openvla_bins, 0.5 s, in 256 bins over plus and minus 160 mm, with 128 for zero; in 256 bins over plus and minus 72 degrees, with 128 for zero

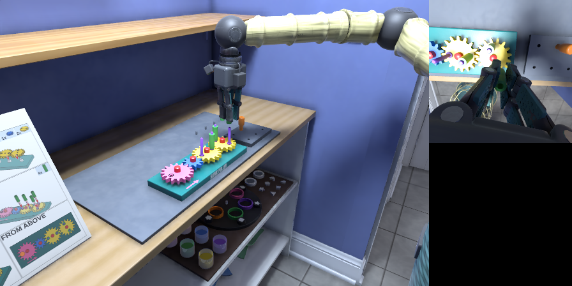R 44 -89 944, 0 89 45, 76 -30 58, 12. Base. Camera 491, 0 -89 -45

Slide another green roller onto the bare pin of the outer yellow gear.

129 133 118 128 126 126 1 128 128 128
